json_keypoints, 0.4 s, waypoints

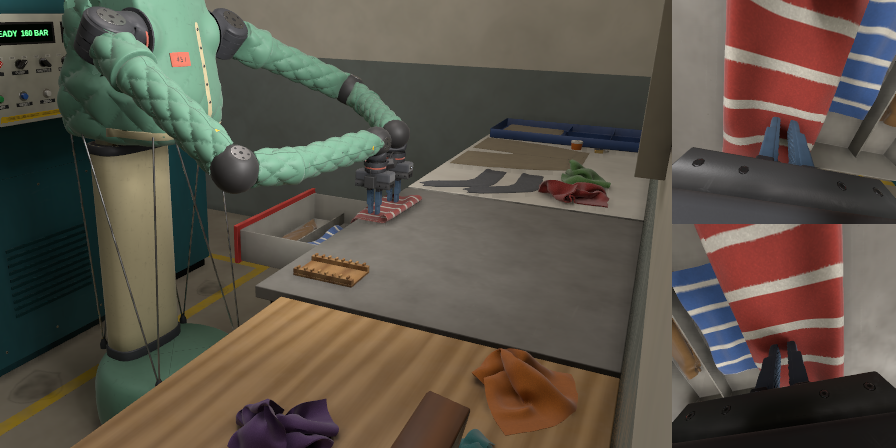R 678 206 815, 1 0 -100, 100 5 1, 11. L 670 354 815, 1 0 -100, -100 -5 -1, 12. Base. Camera 1506 -1450 1393, -48 82 -32, 86 51 2
{"right": {"points": [677.0, 205.7, 935.1, 662.1, 205.1, 815.0, 693.5, 206.8, 815.2]}, "left": {"points": [669.5, 353.7, 935.0, 654.0, 353.1, 814.9, 686.4, 354.8, 815.1]}, "base": [0.0, 0.0, 0.000]}

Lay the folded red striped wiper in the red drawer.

{"right": {"points": [676.8, 205.5, 937.4, 661.7, 204.7, 817.3, 693.0, 206.4, 817.5]}, "left": {"points": [669.9, 353.6, 938.1, 654.3, 353.0, 818.1, 686.7, 354.6, 818.2]}}
